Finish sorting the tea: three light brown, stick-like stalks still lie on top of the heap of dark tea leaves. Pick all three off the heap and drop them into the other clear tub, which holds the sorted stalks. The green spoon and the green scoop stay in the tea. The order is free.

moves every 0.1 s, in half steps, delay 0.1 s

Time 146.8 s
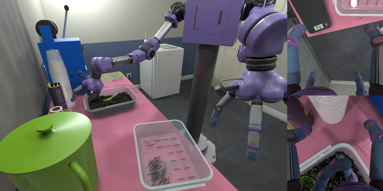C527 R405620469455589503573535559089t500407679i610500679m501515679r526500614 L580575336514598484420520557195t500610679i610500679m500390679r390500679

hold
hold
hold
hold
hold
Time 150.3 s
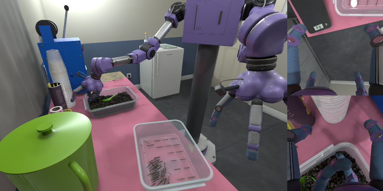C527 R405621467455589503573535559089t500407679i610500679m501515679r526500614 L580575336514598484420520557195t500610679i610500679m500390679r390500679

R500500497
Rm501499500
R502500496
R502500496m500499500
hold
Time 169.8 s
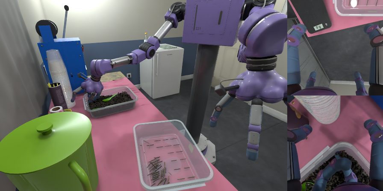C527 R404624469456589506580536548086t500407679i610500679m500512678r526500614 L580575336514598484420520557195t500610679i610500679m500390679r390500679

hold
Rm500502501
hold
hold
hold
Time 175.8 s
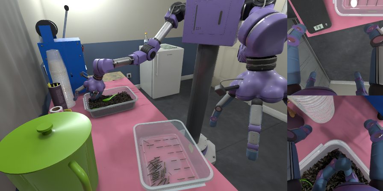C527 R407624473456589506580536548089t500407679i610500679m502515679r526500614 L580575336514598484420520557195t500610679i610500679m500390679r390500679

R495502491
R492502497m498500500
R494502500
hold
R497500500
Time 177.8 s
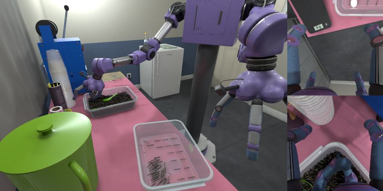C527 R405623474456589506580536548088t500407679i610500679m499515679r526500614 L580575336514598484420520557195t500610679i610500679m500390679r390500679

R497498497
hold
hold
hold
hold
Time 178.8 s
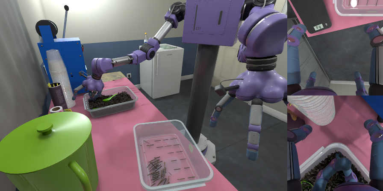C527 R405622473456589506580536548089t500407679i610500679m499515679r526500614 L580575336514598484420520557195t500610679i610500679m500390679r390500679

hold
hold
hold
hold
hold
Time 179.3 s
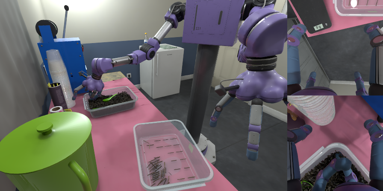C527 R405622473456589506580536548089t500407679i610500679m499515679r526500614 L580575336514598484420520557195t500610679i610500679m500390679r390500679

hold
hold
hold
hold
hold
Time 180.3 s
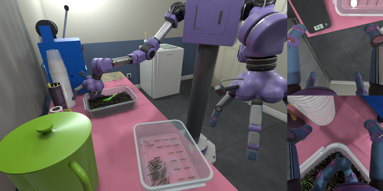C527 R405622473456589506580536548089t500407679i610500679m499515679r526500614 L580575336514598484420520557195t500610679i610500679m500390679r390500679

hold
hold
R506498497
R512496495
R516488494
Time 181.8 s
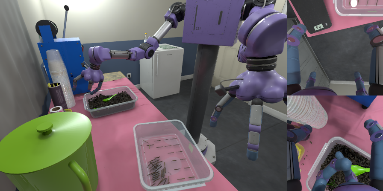C527 R408607472463593507593535513088t500407679i610500679m500515679r526500614 L580575336514598484420520557195t500610679i610500679m500390679r390500679

R494492505488530492500
R494494503488528492500
R493498504489524494500
R494500505490520495500
R494498503493516498500
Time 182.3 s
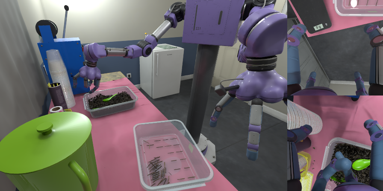C527 R407606473471595505594530485088t500407679i610500679m500515679r526500614 L580575336514598484420520557195t500610679i610500679m500390679r390500679

hold
R500500500499502499500
hold
hold
hold
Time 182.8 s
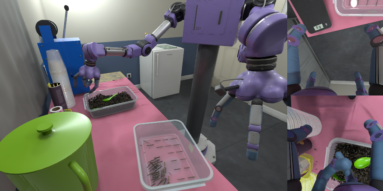C527 R406605474472596504594528480088t500407679i610500679m500515679r526500614 L580575336514598484420520557195t500610679i610500679m500390679r390500679

Rm500502500r499500504
hold
hold
Rm500502500r499500504
hold
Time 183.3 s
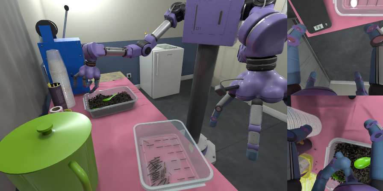C527 R406605474472596504594528480090t500407679i610500679m500516679r525500617 L580575336514598484420520557195t500610679i610500679m500390679r390500679

Rm500502500r499500504
Rr499500504
Rm500502500
Rr499500503
Rm500502500r499500503
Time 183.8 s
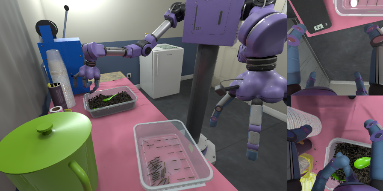C527 R406606474472596504594528480092t500407679i610500679m500519679r524500622 L580575336514598484420520557195t500610679i610500679m500390679r390500679

Rr499500503
Rm500502500r498500503
Rr498500503
Rm500502500r498500503
Rr498500503
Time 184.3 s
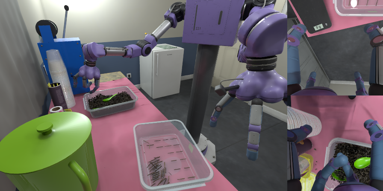C527 R406606474472596504594528480095t500407679i610500679m500521679r522500627 L580575336514598484420520557195t500610679i610500679m500390679r390500679

Rm500502500r498500503
Rr498500503
Rm500502500r498500503
Rr498500503
Rm500502500r498500503
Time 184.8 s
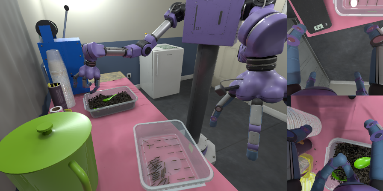C527 R406606474472596504594528480097t500407679i610500679m500523679r519500631 L580575336514598484420520557195t500610679i610500679m500390679r390500679

Rr498500503
Rm500502500r498500503
Rr498500503
Rm500502500r498500503
Rr498500503
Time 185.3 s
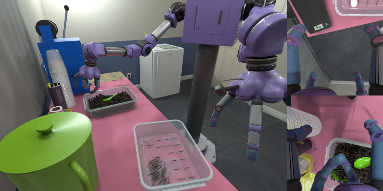C527 R406606474472596504594528480099t500407679i610500679m500525679r516500635 L580575336514598484420520557195t500610679i610500679m500390679r390500679

Rm500502500r498500503
Rr498500503
Rm500502500r498500503
Rr498500503
Rm500502500r498500503
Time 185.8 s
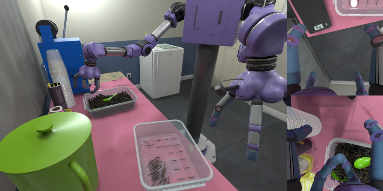C527 R406606474472596504594528480102t500407679i610500679m500528679r514500639 L580575336514598484420520557195t500610679i610500679m500390679r390500679

Rr498500503
Rm500502500r498500503
Rr498500503
Rm500502500r498500503
Rr498500503
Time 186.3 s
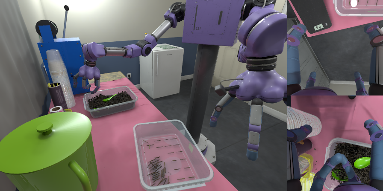C527 R406606474472596504594528480104t500407679i610500679m500530679r511500643 L580575336514598484420520557195t500610679i610500679m500390679r390500679

Rm500502500r498500503
Rr498500503
Rm500502500r497500503
Rr497500503
Rm500502500r497500503
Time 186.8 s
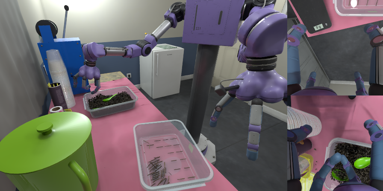C527 R406606474472596504594528480106t500407679i610500679m500532679r508500647 L580575336514598484420520557195t500610679i610500679m500390679r390500679

Rr497500503
Rm500502500r497500503
Rr497500503
Rm500502500r497500503
Rr497500503
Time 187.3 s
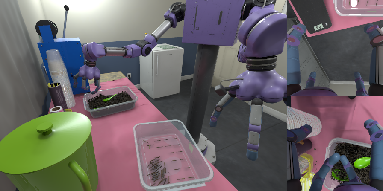C527 R406606474472596504594528480108t500407679i610500679m500535679r504500651 L580575336514598484420520557195t500610679i610500679m500390679r390500679

Rm500502500r497500503
Rr497500503
Rm500502500r497500503
Rr497500503
Rm500502500r497500503
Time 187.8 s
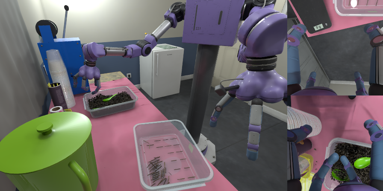C527 R406606474472596504594528480111t500407679i610500679m500537679r500500655 L580575336514598484420520557195t500610679i610500679m500390679r390500679

Rr497500503
Rm500502500r497500503
Rr497500503
Rm500502500r497500503
Rr497500503
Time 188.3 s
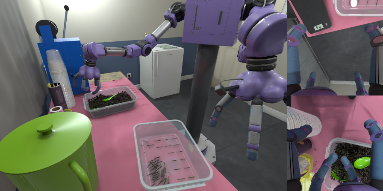C527 R406606474472596504594528480113t500407679i610500679m500539679r496500660 L580575336514598484420520557195t500610679i610500679m500390679r390500679

Rm500502500r497500503
Rr497500503
Rm500502500r497500503
Rr497500502
Rm500502500r497500502
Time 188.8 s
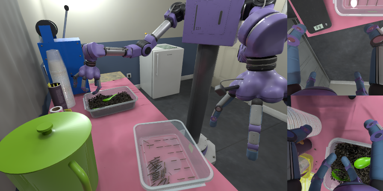C527 R406606474472596504594528480115t500407679i610500679m500542679r492500664 L580575336514598484420520557195t500610679i610500679m500390679r390500679

Rm500502500r497500502
Rm500502500r497500502
Rm500502500r497500502
Rm500502500r496500502
Rm500503500r496500502
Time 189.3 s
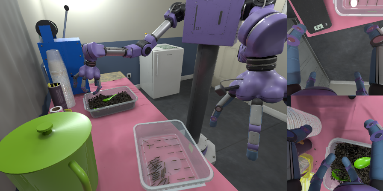C527 R406606474472596504594528480118t500407679i610500679m500544679r487500667 L580575336514598484420520557195t500610679i610500679m500390679r390500679

Rr496500502
Rm500503500r496500502
Rt500507501m500498500r496500502
Rm500498500r496500502
Rt500507501r496500502
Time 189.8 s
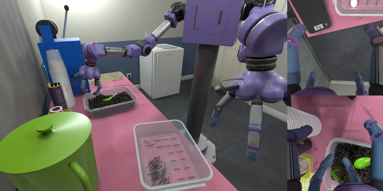C527 R406606474472596504594528480117t500410680i610500679m500546679r482500669 L580575336514598484420520557195t500610679i610500679m500390679r390500679

Rt500507501m500498501r496500502
Rt500507501r496500502
Rt500507500r496500502
Rt500507500m500498500r496500502
Rt500507500m500498500r496500502
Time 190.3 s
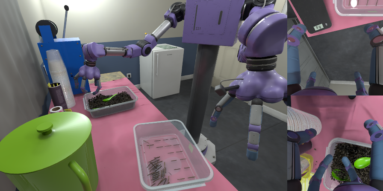C527 R406606474472596504594528480104t500421681i610500679m500544680r476500672 L580575336514598484420520557195t500610679i610500679m500390679r390500679

Rt500507500r496500502
Rt500507500m500498501r496500502
Rt500507500r496500502
Rt500507499r496500502
Rt500507499m500498500r496500502
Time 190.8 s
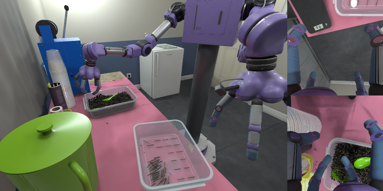C527 R406606474472596504594528480090t500431681i610500679m500541681r471500675 L580575336514598484420520557195t500610679i610500679m500390679r390500679

Rt500513498m500493499r489500504
Rm500491498r486500504
Rm500491498r486500504
Rt500502500m500494499r486500503
Rr486500503
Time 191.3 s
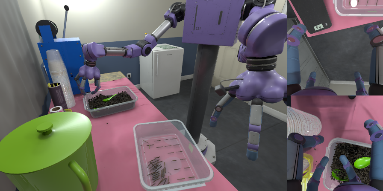C527 R406606474472596504594528480068t500445679i610500679m500533679r456500680 L580575336514598484420520557195t500610679i610500679m500390679r390500679

Rr486500502
Rr486500502
Rr485500501
Rr485500501
Rr485500500
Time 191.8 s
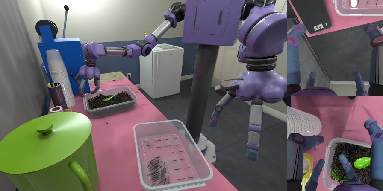C527 R406606474472596504594528480066t500445679i610500679m500530679r435500683 L580575336514598484420520557195t500610679i610500679m500390679r390500679

Rr485500500
Rr485500499
Rr485500498
Rr485500498
Rr486500498
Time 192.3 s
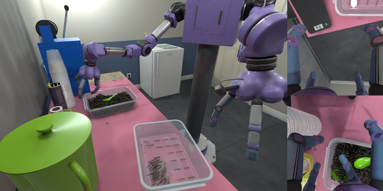C527 R406606474472596504594528480066t500445679i610500679m500530679r413500682 L580575336514598484420520557195t500610679i610500679m500390679r390500679

Rr490500498
Rr491500498
Rr493500499
hold
Rr495500499
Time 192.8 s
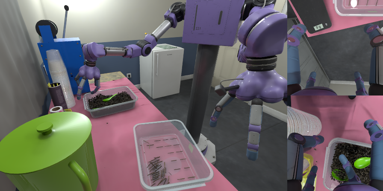C527 R406606474472596504594528480066t500445679i610500679m500530679r397500680 L580575336514598484420520557195t500610679i610500679m500390679r390500679

Rr495500499
Rr495500499
hold
Rt500510500m500497500
hold
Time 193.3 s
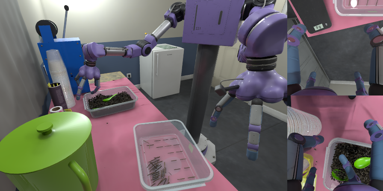C527 R406606474472596504594528480066t500445679i610500679m500530679r390500679 L580575336514598484420520557195t500610679i610500679m500390679r390500679

hold
Rt500503500
hold
hold
hold
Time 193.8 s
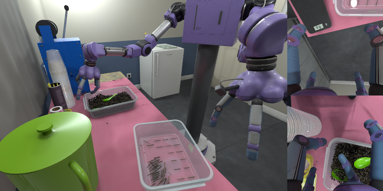C527 R406606474472596504594528480053t500455679i610500679m500528679r390500679 L580575336514598484420520557195t500610679i610500679m500390679r390500679

hold
hold
hold
R470500505501500507500
R441500510502500511500
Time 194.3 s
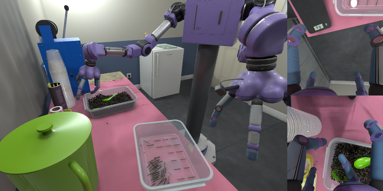C527 R406606474472596504594529480053t500455679i610500679m500528679r390500679 L580575336514598484420520557195t500610679i610500679m500390679r390500679

R446504508
R470506505
R487508504
R491508502
R496506501
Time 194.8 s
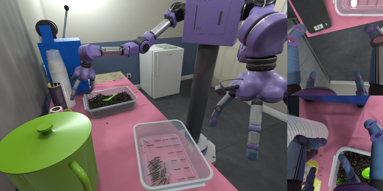C527 R396607475468594505592533480053t500455679i610500679m500527679r390500679 L580575336514598484420520557195t500610679i610500679m500390679r390500679

R500504500
R500504500
R500504500
hold
R500504500
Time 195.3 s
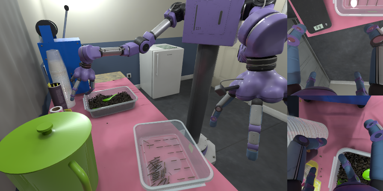C527 R396608475467594505592533480052t500455679i610500679m500527679r390500679 L580575336514598484420520557195t500610679i610500679m500390679r390500679

R500504500
R500506500
hold
hold
R499506501
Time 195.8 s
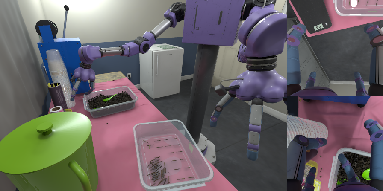C527 R396608475467594505592533480051t500455679i610500679m500526678r390500679 L580575336514598484420520557195t500610679i610500679m500390679r390500679

hold
Rm500501501
hold
hold
R500498500501502501500
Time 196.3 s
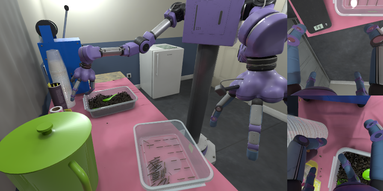C527 R396608475468594505592533480051t500455679i610500679m500526678r390500679 L580575336514598484420520557195t500610679i610500679m500390679r390500679

R503494500501504501500
R510494499
R514498498
R511506498
R507512499
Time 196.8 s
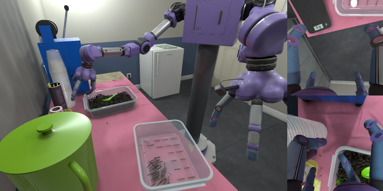C527 R398608475467594506592533479052t500455679i610500679m500527679r390500679 L580575336514598484420520557195t500610679i610500679m500390679r390500679

R504518499
R504524499
R506528497
R506526497
R504524499
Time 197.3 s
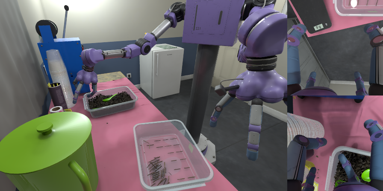C527 R400613475467594506592533479052t500455679i610500679m500527679r390500679 L580575336514598484420520557195t500610679i610500679m500390679r390500679

R504522499
R504520499
R503518500
R501516499
R503516500
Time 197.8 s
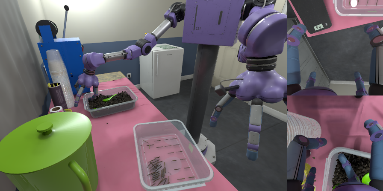C527 R400619475467594506592533479052t500455679i610500679m500527679r390500679 L580575336514598484420520557195t500610679i610500679m500390679r390500679

R504514499
R504512499
R501510499
R501510499
R503510500
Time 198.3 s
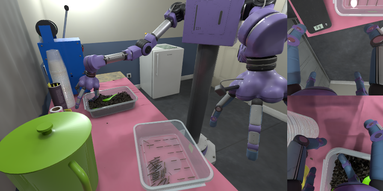C527 R401622474467594506592533479052t500455679i610500679m500526679r390500679 L580575336514598484420520557195t500610679i610500679m500390679r390500679

R503508500
R501506499
R501504499
hold
hold
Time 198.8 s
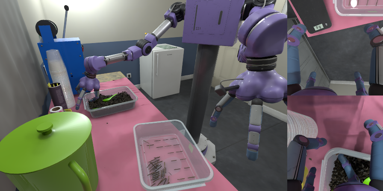C527 R402623474467594506592533479052t500455679i610500679m500526679r390500679 L580575336514598484420520557195t500610679i610500679m500390679r390500679

R500502500
hold
hold
hold
hold
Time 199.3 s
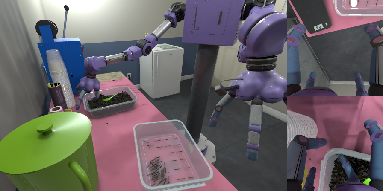C527 R402623474467594506592533479052t500455679i610500679m500526679r390500679 L580575336514598484420520557195t500610679i610500679m500390679r390500679

hold
Rm500499500
R499500501
Rm500499500
Rm500499500
